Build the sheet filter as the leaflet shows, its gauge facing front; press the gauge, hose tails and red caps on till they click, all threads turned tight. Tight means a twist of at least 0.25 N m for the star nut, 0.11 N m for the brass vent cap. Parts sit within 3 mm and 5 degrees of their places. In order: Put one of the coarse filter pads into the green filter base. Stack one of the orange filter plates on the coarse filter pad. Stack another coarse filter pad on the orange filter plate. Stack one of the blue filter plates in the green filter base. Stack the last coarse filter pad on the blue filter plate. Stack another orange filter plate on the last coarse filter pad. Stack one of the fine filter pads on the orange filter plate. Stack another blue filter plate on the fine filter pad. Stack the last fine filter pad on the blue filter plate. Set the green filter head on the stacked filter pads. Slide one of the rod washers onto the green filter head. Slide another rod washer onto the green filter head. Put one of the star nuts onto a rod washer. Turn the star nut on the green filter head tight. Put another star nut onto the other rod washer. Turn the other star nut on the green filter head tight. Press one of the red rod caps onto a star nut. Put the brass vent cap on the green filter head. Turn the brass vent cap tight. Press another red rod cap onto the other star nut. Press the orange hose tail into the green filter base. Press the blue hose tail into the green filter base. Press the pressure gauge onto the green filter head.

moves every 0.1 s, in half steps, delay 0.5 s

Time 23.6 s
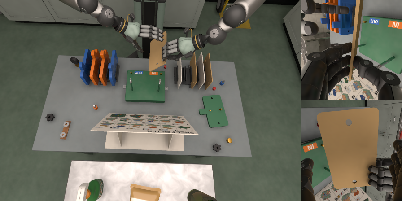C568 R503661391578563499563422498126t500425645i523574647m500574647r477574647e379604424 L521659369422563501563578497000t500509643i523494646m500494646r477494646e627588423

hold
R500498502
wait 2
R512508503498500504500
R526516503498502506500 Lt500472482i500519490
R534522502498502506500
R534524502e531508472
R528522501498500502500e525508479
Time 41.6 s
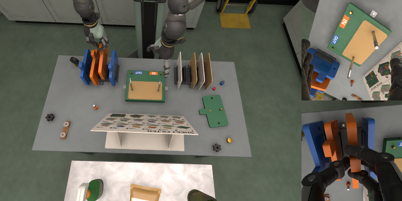C568 R438672396501600501600499498009t500491642i523497641m500518647r477498642e376573426 L513662365482598510543517412126t500575645i523426647m500426647r477426647e583562397

R542492502494500468500t500521487m500465483 L485498515515474519500
R544504502494502464500 L487500515515474517500
R546506502494502464500 L485500517515474517500
R546508504494502464500m500464482r500498500 L485498517515474519500
R546508504494502464500 L487498517513474519500
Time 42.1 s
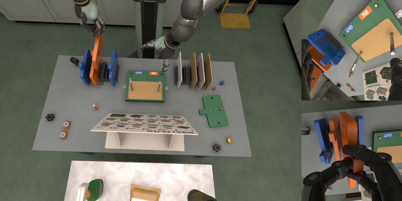C568 R440648396506600499600494498009t500494641i523495642m500520648r477495642e375557434 L508662368462591517559538429126t500575645i523426647m500426647r477426647e594571399

R546508504492500462500 L487500517513472519500
R546510504492500462500 L485500517515474519500
R546510504494502462500i500501501m500463481 L485500517515474519500
R546510502494502462500 L485500517515474519500
R544508502492502466500t500521488m500462480 L485500517515474519500
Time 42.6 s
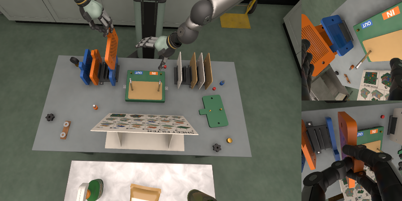C568 R453649396537593495593462497008t500494641i523495642m500520648r477495642e366567443 L503662372443580517566557452126t500575645i523426647m500426647r477426647e604581403

R536506504492502470500 L487500517515474519500e525530525
R520502505497500482500 L489498517513476517500
R506500504t500520488m500461478r500499499 L489498517511478515500
R502498502498500498500 L493498510507486510500
hold
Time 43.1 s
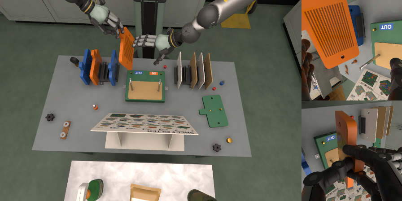C568 R466652397567574491574433499008t500495640i523495642m500520648r477495643e361579450 L498662376426567510564574478126t500575645i523426647m500426647r477426647e613592409

hold
hold
Rt500519489i500501501m500460477r500500501
L498502504502502502500
L488512507508502508500
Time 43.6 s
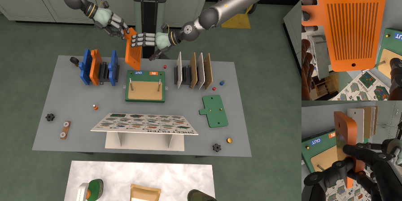C568 R471652397576564489565424500008t500495640i523496643m500521648r477495643e360583452 L495662379416555501555584499126t500575645i523426647m500426647r477426647e618599415

L476524507513502511500
L466528508515502511500
L464526508513502509500
L466520506506500508500
Ri500502501m500461477 L474512505
L488506505
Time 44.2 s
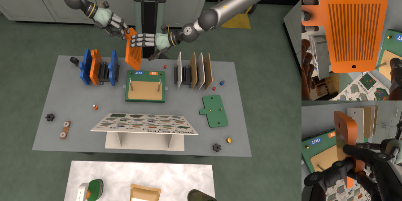C568 R471652397576564489565424500008t500495641i523496643m500521648r477495643e360583452 L493663379415553503553585501126t500575645i523426647m500426647r477426647e618601415

L498500504
hold
hold
Lt500498500i500502500m500502500r500502500
Rt500519490i500503502m500461478 Lt500495500i500506500m500505500r500506500
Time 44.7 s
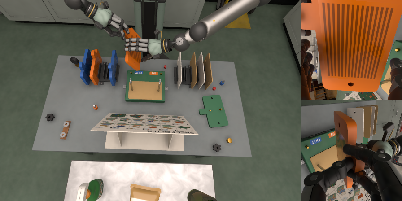C568 R471653397576564489565424500008t500495641i523496643m500521648r477495643e360583452 L484669380411546508546588508126t500575645i523426647m500426647r477426647e611609411

Lt500492500i500509500m500508500r500509500
L502498502t500490500i500510500m500510500r500510500
Lt500490499i500510499m500511499r500510499
Lt500492499i500504499m500504499r500503499
Lt500502500i500504500m500504500r500503500
Lt500498502
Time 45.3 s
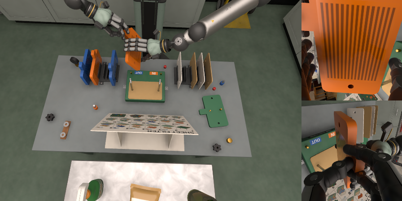C568 R471652397576564489565424500008t500495641i523496643m500521648r477495643e360583452 L484669380411546508546588507124t500572646i523430647m500430647r477430647e611609411

Lt500486504i500509502m500509502r500508502
Lt500472503i500513502m500513502r500513502
Lt500471503i500514502m500513502r500514502
Lt500469501i500517501m500516501r500516501
Lm500517501r500517501
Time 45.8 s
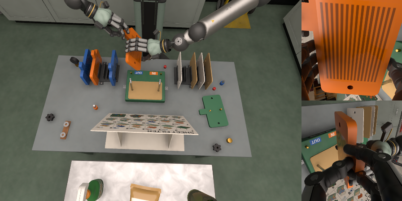C568 R471652397576564489565424500008t500495641i523497644m500521648r477496644e360583452 L484669380411546508546588507108t500566645i523439646m500439646r477439647e611609411

Rt500518489m500462478r500501500
Lt500471501
R502500502t500513493i500502501m500474489 Lt500473501i500516501m500515501r500515501
Rt500504498i500501500m500491497r500500501 Lt500474501i500515501
Rt500499500m500500501r500500501 Lt500475502i500514501m500514501r500513501
Rm500500499 Lt500476502i500513501m500513501
Rt500499500i500501500m500500499r500501499 Lt500478502i500512501m500512501r500511501
R500498504t500499500i500502500m500500499r500502499 Lt500479502i500511501m500511501
Rt500496500i500505500m500502499r500505499 Lt500480502m500510501r500510501
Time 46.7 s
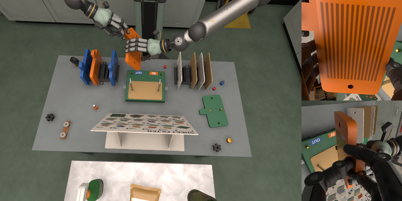C568 R471653397576564489565424500008t500495641i523497644m500521648r477496643e360583452 L484669380411546508546588507104t500564646i523441647m500441647r477442647e611609411

Rt500489502i500514502m500504499r500514502 Lt500481502i500510501
R500494502t500483503i500520502m500507498r500520502 Lr500509501
R492478500t500482503i500528503m500509498r500527502 Lt500482502m500509501
R480462499t500483502i500534502m500511498r500533501
R460458500t500485501i500535499m500510499r500531500 Li500509501
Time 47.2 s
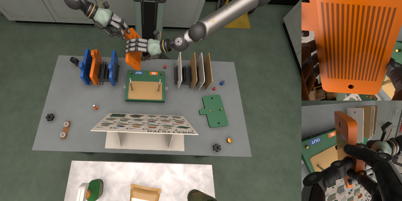C568 R471653397576564488564423500014t500493641i523497643m500525648r477497643e360583452 L484669380411545508546589507105t500564646i523441647m500442647r477442647e611609411

R446462503t500486501i500516500m500509500r500516501 L500496502498502498500t500482502r500508500
R434478505t500486501i500506501m500509501r500507502 L502492492492514492500
R432494504t500486500i500501501m500510500r500504501 L505490482483526487500
R440500503t500486500i500505501m500511500r500506501 L507488474477534483500
R454500502t500487500i500508501m500511500r500509500 L507486472475538479500t500484502i500508501m500508501r500507501
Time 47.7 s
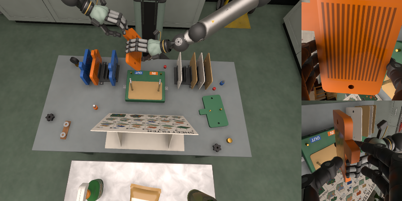C568 R468647396576564488564423500045t500474644i523529646m500536646r477528645e359582455 L484670380411545508546589507105t500565645i523442647m500442647r477442647e611609411

R480498503t500487500i500511501m500512500r500511500 L507484472475538479500t500485502m500507501e437430453
R496498504t500487500i500511500m500512500r500512500 L509486474473540479500i500507501r500506501e434428459
Rt500487500i500512500m500512500r500512500 L509488476475538479500t500486503e430432466
Rt500486500i500512500m500511500r500512500 L507488476475538479500m500506501e422432472
Rt500487500i500512500m500509500r500511500 L507490476475538479500
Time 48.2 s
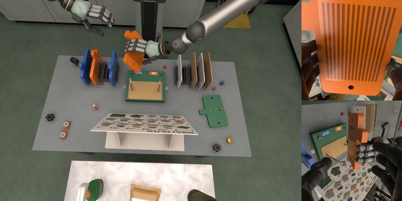C568 R451644396576564488564423500078t500455645i523543646m500550647r477543647e355584469 L485668376419556518554583485105t500565645i523442647m500442647r477442647e605602405

Rt500487500i500511500m500507500r500511500 L507492474473540479500t500485503
R502498502t500490500i500511500r500510500 L507496476473538479500t500483502m500507501r500507501
Ri500508500r500508500 L507498476473540479500t500482502i500508501m500508501r500508501
Rr500505500 L509502476475540479500i500509501m500509501
Ri500501500 L507504478475538479500t500482502r500509501
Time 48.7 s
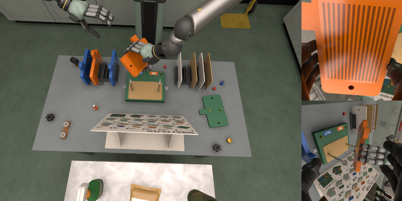C568 R449644397576564488564423500114t500437646i523560647m500568647r477560647e355585471 L487666369442576528556563446106t500565645i523442647m500442647r477442647e588584395

L507508478473538479500t500483502
L507512478473538479500
L507516480477534481500
L507516482477532483500e444504505
L507516484479532485500e456508504
